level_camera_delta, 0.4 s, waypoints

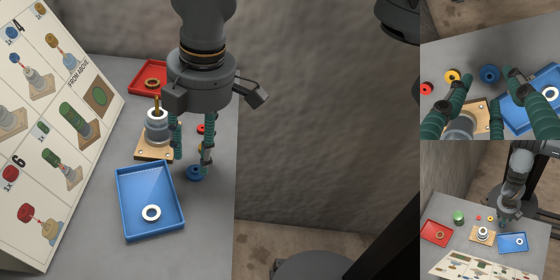R 3 425 392, 0 100 0, 41 0 -91, 53. Base. Camera 485, 5 70 71, 100 -7 0

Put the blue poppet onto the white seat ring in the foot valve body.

R500544500500500500500 B500500500
